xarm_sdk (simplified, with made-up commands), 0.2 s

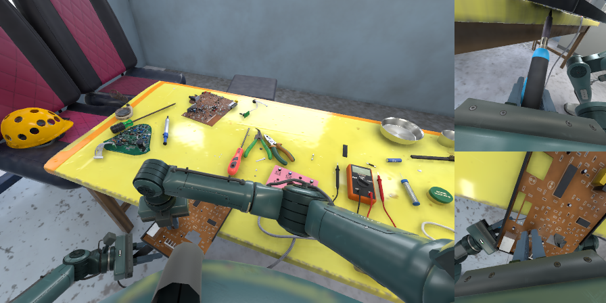R 390 90 625, 0 0 -100, -2 -100 0, 8. L 382 161 489, 15 -93 -34, -99 -16 -1, 26. Base. Head -10 45. Camera 110 -14 1165, 70 -12 -71, -17 -99 0
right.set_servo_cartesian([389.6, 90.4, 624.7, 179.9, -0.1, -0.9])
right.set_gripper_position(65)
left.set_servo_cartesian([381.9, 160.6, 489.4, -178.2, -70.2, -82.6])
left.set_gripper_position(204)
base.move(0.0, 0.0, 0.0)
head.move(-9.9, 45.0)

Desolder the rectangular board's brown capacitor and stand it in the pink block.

right.set_servo_cartesian([389.6, 90.3, 625.7, 179.9, -0.2, -0.9])
right.set_gripper_position(3)
left.set_servo_cartesian([381.9, 160.5, 489.7, -178.3, -70.2, -82.6])
left.set_gripper_position(2)
base.move(0.1, 0.0, 0.0)
